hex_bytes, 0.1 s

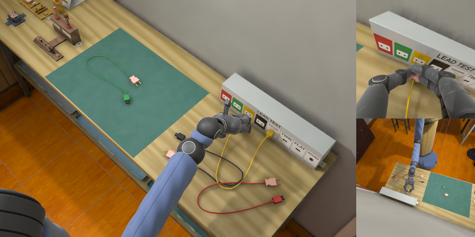R 232 1195 809, 52 64 57, 84 -24 -49, 4, tips 0 -19 177, 15 -2 169, -15 18 176. Base. Camera 1261, 0 83 56, 100 0 0

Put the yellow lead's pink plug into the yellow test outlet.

808800825800800800FFF800800800800800800800800800800800800
